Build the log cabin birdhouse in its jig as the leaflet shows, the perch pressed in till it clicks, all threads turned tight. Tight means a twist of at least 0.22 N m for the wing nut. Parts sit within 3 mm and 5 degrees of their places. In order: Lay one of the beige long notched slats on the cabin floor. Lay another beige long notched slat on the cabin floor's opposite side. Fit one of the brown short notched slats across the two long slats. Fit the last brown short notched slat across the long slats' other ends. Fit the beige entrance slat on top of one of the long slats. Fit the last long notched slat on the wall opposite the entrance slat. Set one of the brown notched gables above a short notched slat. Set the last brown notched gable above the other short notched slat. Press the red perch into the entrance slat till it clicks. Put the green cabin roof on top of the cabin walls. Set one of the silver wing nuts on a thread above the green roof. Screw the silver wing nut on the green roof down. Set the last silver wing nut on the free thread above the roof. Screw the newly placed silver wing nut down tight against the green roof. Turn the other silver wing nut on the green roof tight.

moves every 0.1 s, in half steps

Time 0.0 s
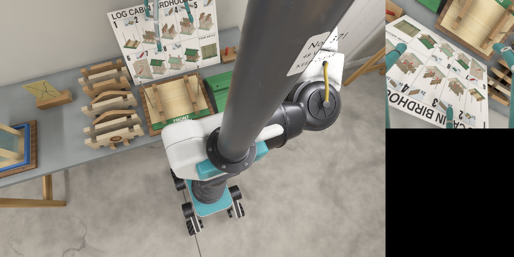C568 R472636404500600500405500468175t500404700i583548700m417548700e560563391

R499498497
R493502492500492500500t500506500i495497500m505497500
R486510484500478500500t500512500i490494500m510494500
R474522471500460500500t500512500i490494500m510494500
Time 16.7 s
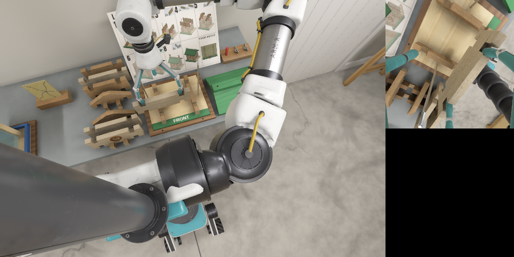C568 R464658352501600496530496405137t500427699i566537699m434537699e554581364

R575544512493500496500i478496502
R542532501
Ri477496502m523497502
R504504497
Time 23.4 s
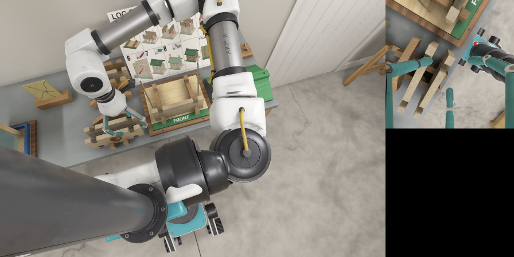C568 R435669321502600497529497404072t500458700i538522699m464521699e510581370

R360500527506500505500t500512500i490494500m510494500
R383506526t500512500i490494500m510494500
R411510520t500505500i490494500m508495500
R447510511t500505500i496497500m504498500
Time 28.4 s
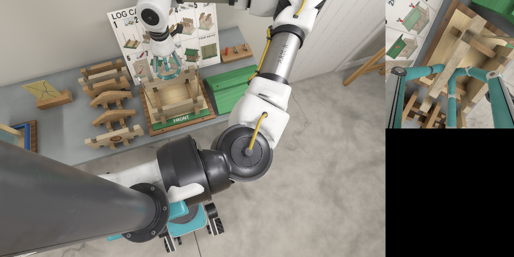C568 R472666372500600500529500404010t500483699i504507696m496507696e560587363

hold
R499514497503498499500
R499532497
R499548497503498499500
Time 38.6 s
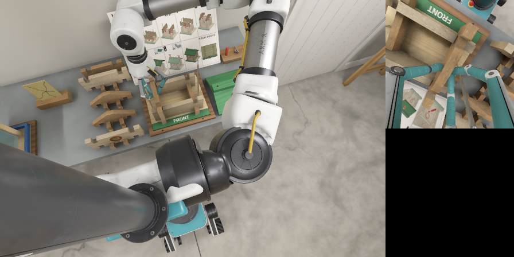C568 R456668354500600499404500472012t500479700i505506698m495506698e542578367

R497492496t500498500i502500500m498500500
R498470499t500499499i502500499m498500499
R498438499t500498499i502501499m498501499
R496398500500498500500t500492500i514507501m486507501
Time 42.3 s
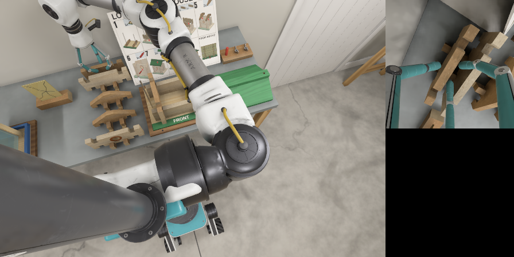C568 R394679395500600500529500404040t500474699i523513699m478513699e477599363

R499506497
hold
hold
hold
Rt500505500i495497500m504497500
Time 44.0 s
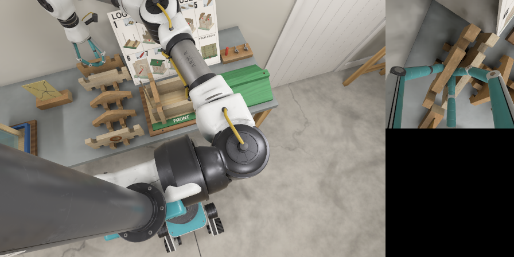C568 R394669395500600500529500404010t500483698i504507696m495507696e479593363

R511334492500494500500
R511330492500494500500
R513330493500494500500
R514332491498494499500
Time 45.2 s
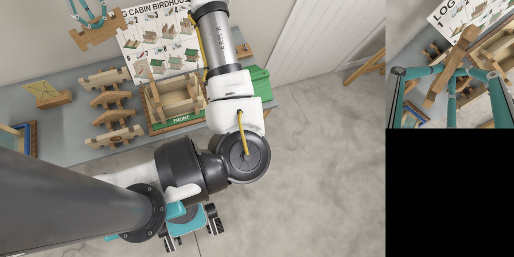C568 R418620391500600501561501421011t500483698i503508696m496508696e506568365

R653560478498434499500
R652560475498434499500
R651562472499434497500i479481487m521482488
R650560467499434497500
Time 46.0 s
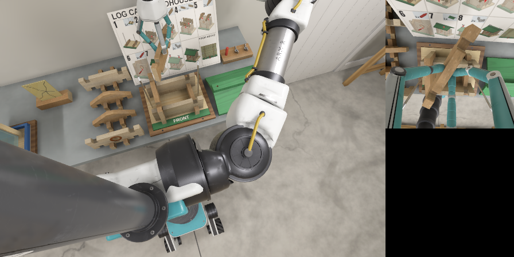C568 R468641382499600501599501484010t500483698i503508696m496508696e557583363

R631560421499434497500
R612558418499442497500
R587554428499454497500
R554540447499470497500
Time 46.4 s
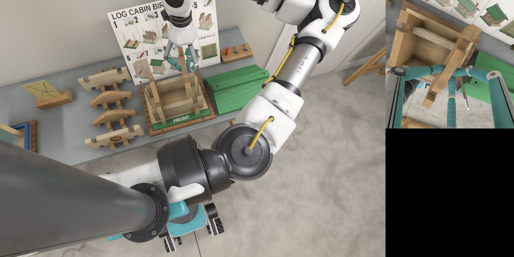C568 R491653368499600501598500522010t500483698i503508696m496508696e577591353

R527522469
R508508484498494499500
R501502494
hold
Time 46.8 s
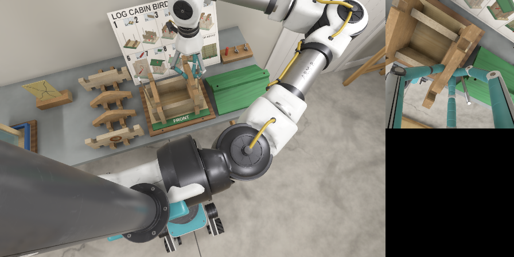C568 R494656365500600500596500529010t500483698i503508696m496508696e581593350

hold
R498514499501498503500e513502489
R499530502500498504500
R499548502500498504500i480480488m521481488
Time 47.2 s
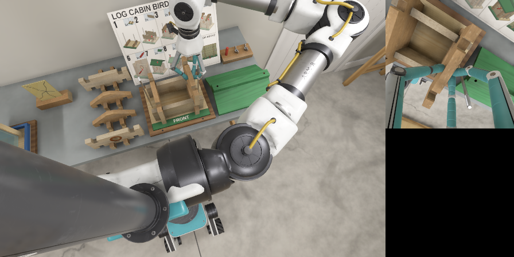C568 R494658365499600500596501529010t500483698i503508696m496508696e581593350

R500554500
R498552499
R499544497
R497528496502500501500
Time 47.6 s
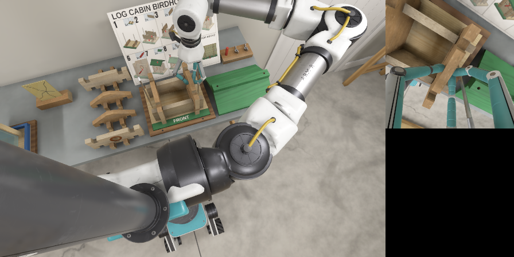C568 R494667365498600500595502530010t500483698i504508696m496508696e582596349

hold
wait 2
Rt500521493i484485491m516486492
R498496499t500507498i495495498m505495498
Rt500499500i501500500m499500500
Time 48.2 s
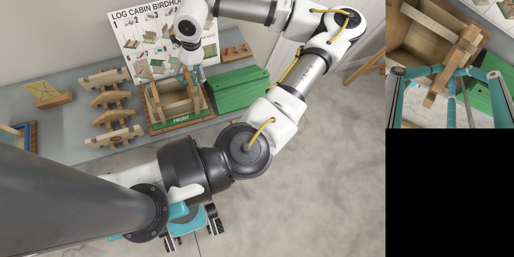C568 R494669365497600500595502530012t500482698i504508696m495508696e583597349

R499490497t500499500i501501500m499500500
R497468496t500499500i502501500m499501500
R492444494500504500500t500499500i502501500m498501500
R478434482500512500500t500494500i508503501m493503501
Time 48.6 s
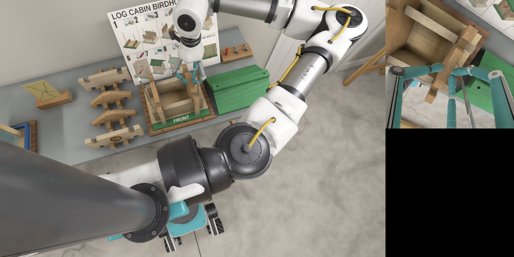C568 R494663365497600500596503529017t500480699i507510697m493510696e582596349

R458442467500524500500t500491500i514504502m487504502
R427460440499544497500t500494500i513503502m487503502
R403476414499562497500t500499501i509502502m491502502e414466557
R387488392499574497500e387464566
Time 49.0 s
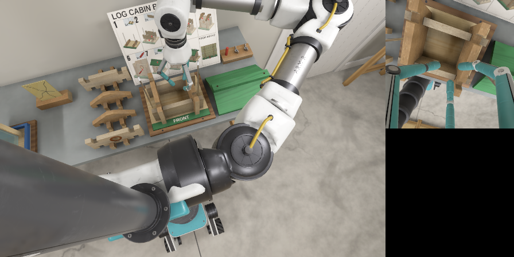C568 R484657358498600501600502509038t500473699i520513699m480513699e573591356

R382496383500580500500i502500501m498500501e371462562
R381506378500582500500e354466560
R382516379498582499500i501500500m499500500e343466552
R378524383498584499500e327474544
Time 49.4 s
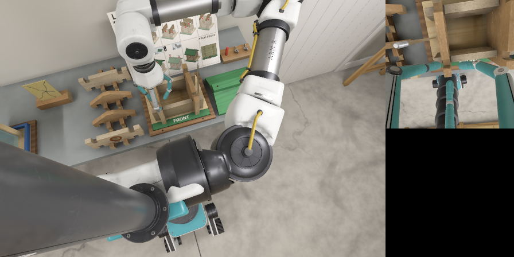C568 R463659337500600502591501460039t500474700i522513700m478513700e548584366

R375528389497584501500e317480527
R368528398499584502500
R360530410499584502500
R351530426499582502500
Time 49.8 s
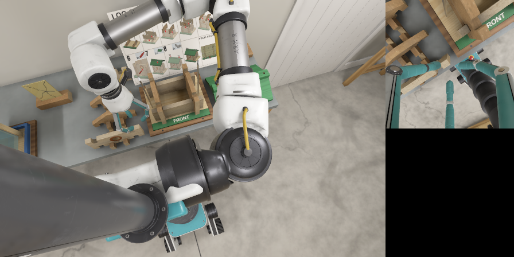C568 R441663321501600501563501422040t500474700i522513699m477513699e516581370

R351532444497578501500
R371534463499564502500
R401534478499548502500
R440524489501528503500
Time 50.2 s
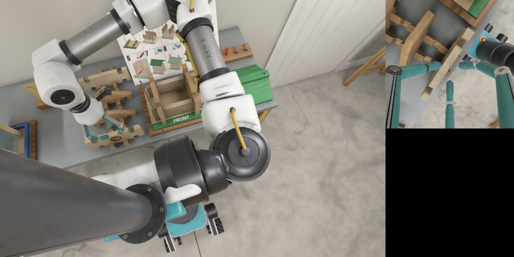C568 R421669315501600500533500406040t500474700i522513699m477513699e492583367

R471512494
hold
hold
hold
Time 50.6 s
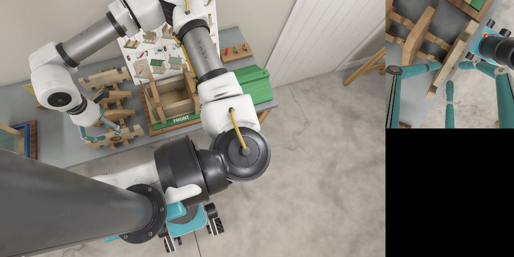C568 R419670315500600500529500404040t500474700i522513699m477513699e489584366

R498518495499500502500
R498538495499502502500
R500554496
R500556496
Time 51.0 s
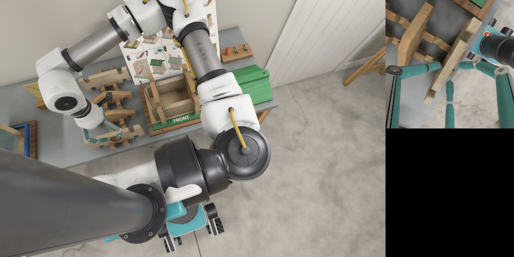C568 R418676315499600500529500404040t500474700i522513699m477513699e489587366

R499540497500500500500
hold
hold
hold
hold
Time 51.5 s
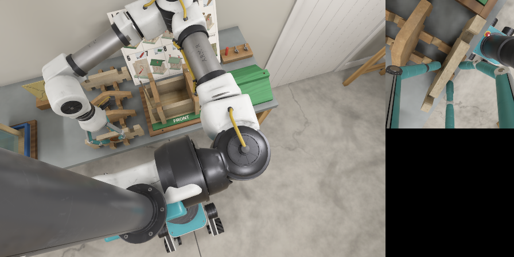C568 R418680315499600500529500404040t500474700i522513699m477513699e489589367

Rt500503500i498498500m502499500
Rt500509500i493495500m507496500
Rt500512500i490494500m510494500
Rt500506500i491495500m510494500
Rt500507497i491495497m508495497
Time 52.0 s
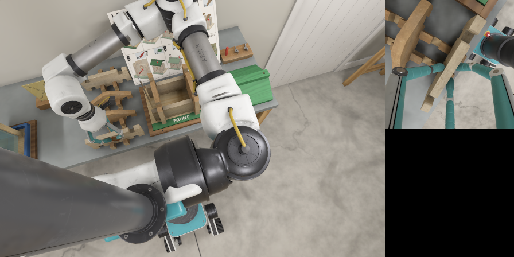C568 R418680315499600500529500404023t500482700i514509700m486510700e488589367

Rt500518492i482488491m518488491
Rt500528488i473481485m526482485
Rt500528488i478481487m522481487
R500494496t500530488i483479490m516480490
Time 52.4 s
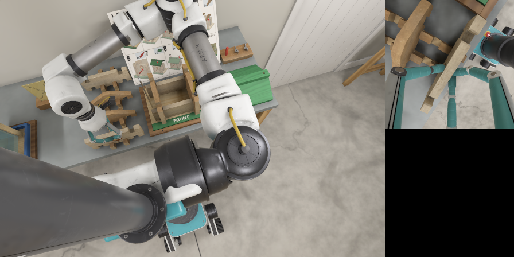C568 R418680315499600500529500404011t500483698i504508696m496508695e488590367

R500470496t500527490i485478490m515479491
R501438498m514478491e513462497
R512400504i486477490
R527374509
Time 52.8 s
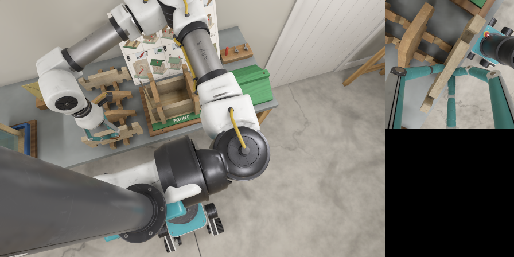C568 R419673315499600500529500404010t500482699i505507696m495507696e490585366

R552362522i478483488m522483488
R573366533
R593382541
R608400549
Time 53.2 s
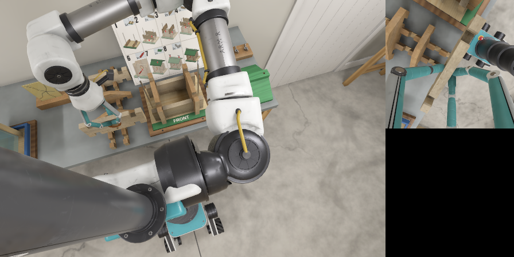C568 R429651320499600500529500404010t500483699i504508696m496508696e505574367

R622432556
R633462561
R640486565e673524492
R641500566e677530479
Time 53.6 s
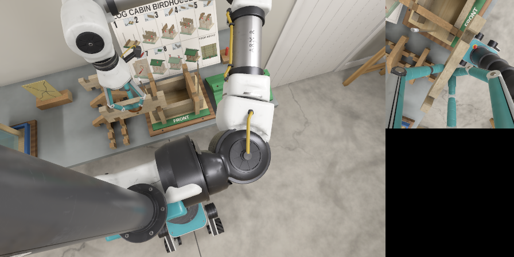C568 R447643329499600500529500404010t500483699i504508696m496508696e532574368

R641506566
R637510561
R617512551i478481487m520482488
R590514539
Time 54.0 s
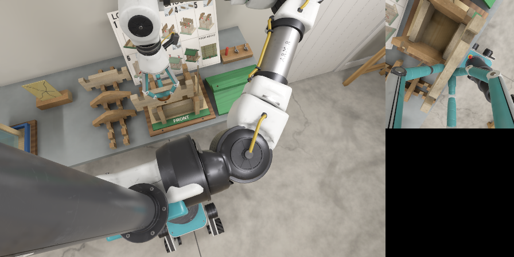C568 R473645341498600499529500404010t500483699i504507696m496508696e559580361

R553510523
hold
hold
hold
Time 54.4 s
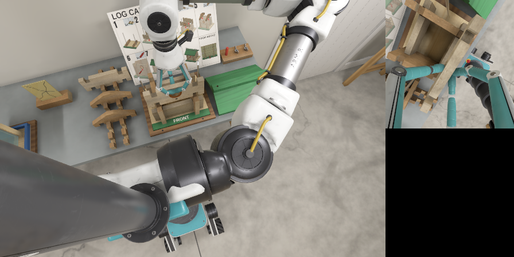C568 R480646344499600500529500404010t500483699i504507696m496507696e567583358

R497498496501500498500
hold
R499502497504500500500
R500508496511500501500
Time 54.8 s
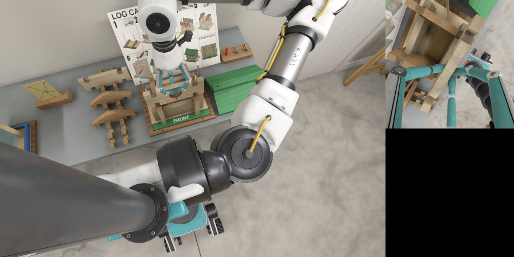C568 R480647344500600500529500404010t500483699i504507696m496507696e566583358

R500520496513500500500
R500532496511500501500
R497542496
R499548497e513522497
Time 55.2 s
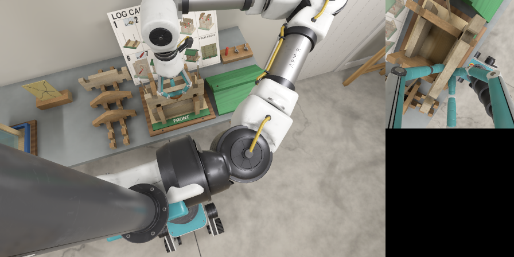C568 R480651344499600506529506404010t500483699i504507696m496507696e567584359

R499546497e508518497
R500540496i479480487m520481488
R497530496t500528489i478482488m521483488
hold
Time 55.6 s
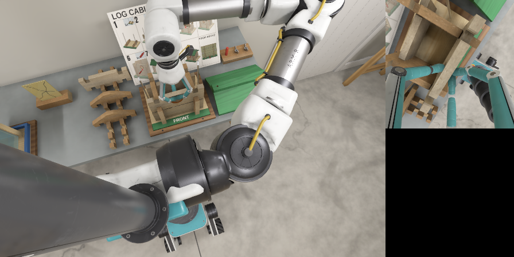C568 R480659344499600506529506404010t500483699i504507696m496507696e567587359

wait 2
Rt500521492i483486491m516486491
R499498497t500507498i494495498m506495498
Rt500499500i501500500m499500500
R499492497t500499500i501501500m499501500
R496472498t500499500i502501500m499501500
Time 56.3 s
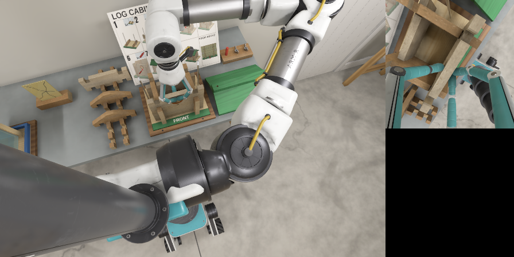C568 R480659344499600506529506404014t500480699i506509696m495509696e567587359

R494444504t500499500m498501500
R479418523t500495500i507503501m493503501
R462406548t500491500i513504502m486504502
R434412572498500499500t500494500i513504502m487503502e449460516
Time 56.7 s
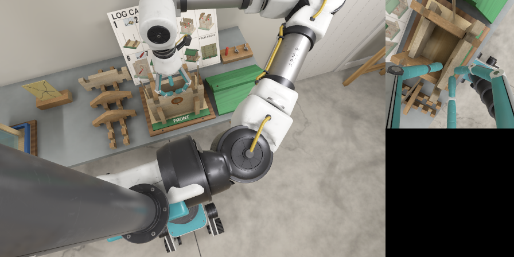C568 R478648348499600506529506404026t500475699i512512697m488512697e565583359

R410428587t500499501i509502502m490501502
R390450587498500499500i505500501
R377472581498500499500t500501500
R370504570
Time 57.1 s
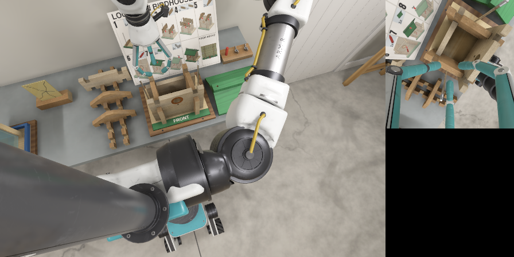C568 R462639362500600504529504404038t500474700i522513699m478513699e549578365

R366532559499500502500
R365552548499500502500m499501500
R367564540
R365568534500500500500
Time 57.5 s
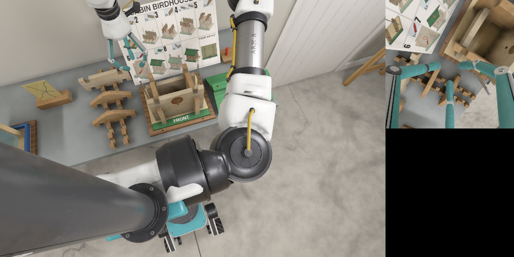C568 R440646371500600502529502404039t500474699i522513699m478513699e528580370

R365570532500500500500e375532508
R363570531499500502500e372532499
R365572532499500502500e371540492
R367572535
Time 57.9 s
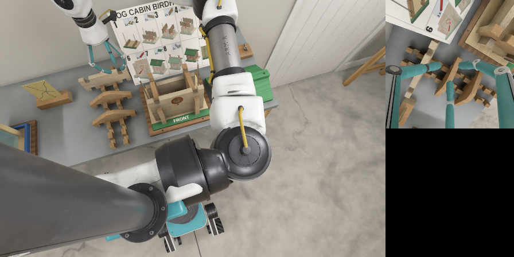C568 R421656376501600501529501404040t500474699i522513699m477514699e506586370

R373570536
R396564532501500503500
R423554523
R456536516
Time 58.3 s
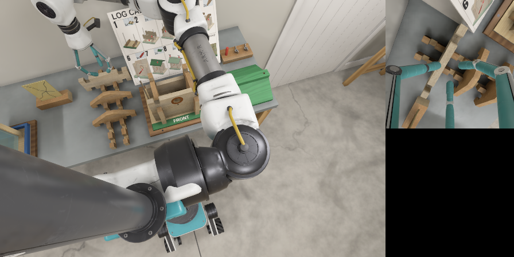C568 R400668383501600500529499404040t500474699i522513699m477514699e488593367

R478518507502500501500
hold
hold
hold
hold
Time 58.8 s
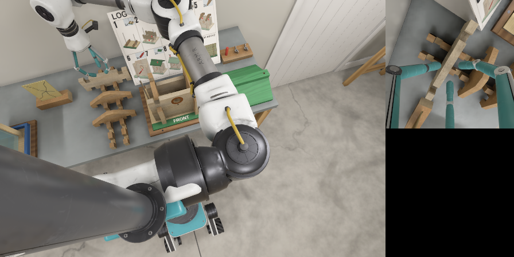C568 R398671384500600500529500404040t500474699i522513699m477514699e485594366

R500516496
R498536495
R498552495
R497552496
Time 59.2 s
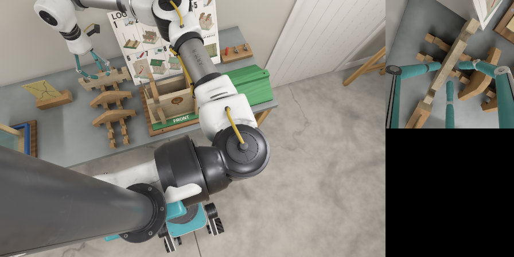C568 R398675384500600500529500404040t500474699i522513699m477514699e485597366

R499538497
hold
hold
hold
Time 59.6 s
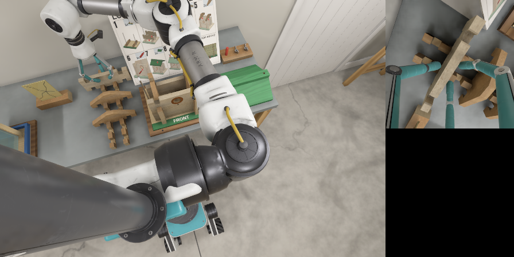C568 R398680384500600500529500404040t500474699i522513699m477514699e485599366

hold
Rt500502500i498499500m502499500
Rt500508500i493496500m506496500
Rt500511500i490494500m510494500
Rt500511500i491495500m510494500
